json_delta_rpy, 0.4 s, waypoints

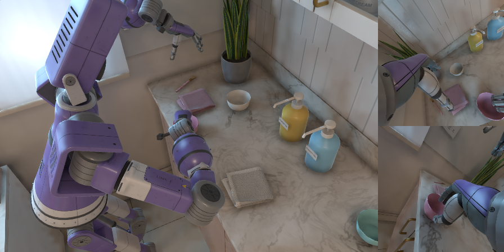R 372 101 85, 13 32 -94, 35 87 34, 43, tips 15 18 124, 21 76 125, 4 76 125, -12 77 122. L 470 229 335, 0 0 -100, -100 0 0, 96, tips 15 12 123, 21 -106 124, 4 -106 125, -13 -107 122. Camera 132 -775 983, 21 68 -70, 92 -38 -9

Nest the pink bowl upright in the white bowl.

{"right": {"position": {"x": 1.3, "y": 2.0, "z": -27.2}, "rotation": {"roll": 0.1, "pitch": -0.1, "yaw": 0.0}, "thumb": {"thumb_x": 0.3, "thumb_y": -0.4, "thumb_z": 0.0}, "index": {"index_x": 0.0, "index_y": 0.2, "index_z": 0.0}, "middle": {"middle_x": 0.0, "middle_y": 0.2, "middle_z": 0.1}, "ring": {"ring_x": 0.0, "ring_y": -0.2, "ring_z": 0.0}}, "left": {"position": {"x": -0.1, "y": -0.1, "z": 0.2}}}
